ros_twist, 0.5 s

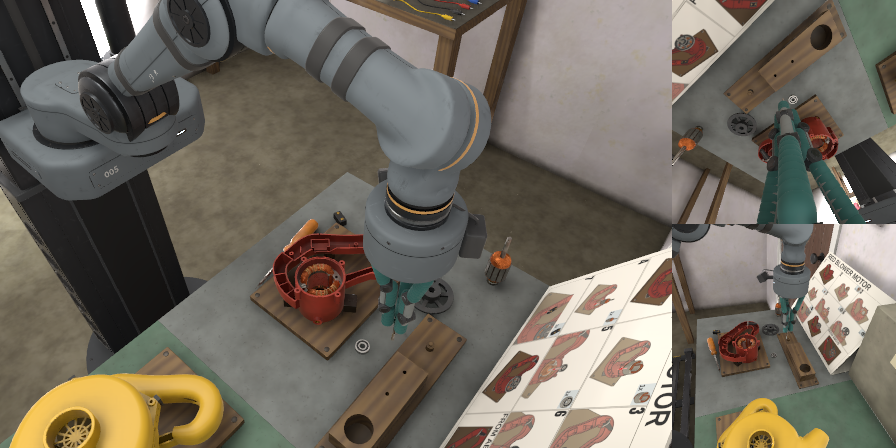R 668 52 127, 0 0 -100, 8 -100 0, 6. Camera 825 -267 670, -43 53 -73, 77 64 2

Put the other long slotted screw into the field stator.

twist: {linear: {x: -0.214, y: 0.060, z: 0.039}, angular: {x: 0.00, y: 0.00, z: 0.00}}
gripper: {position: 0.000}
